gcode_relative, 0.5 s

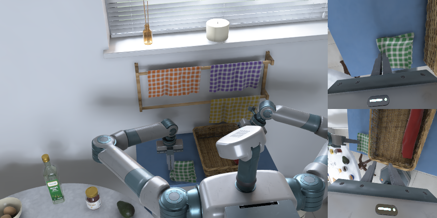R 519 -107 168, 1 50 -86, -1 -86 -50, 45. L 583 205 35, 0 0 -100, -4 -100 0, 4. Base. Camera -752 311 1364, 81 -5 -58, -10 -99 -5

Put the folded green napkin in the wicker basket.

T2 G91 G1 X3.1 Y-18.7 Z44.7 A0.2 B0.5 C0.4 S6.5
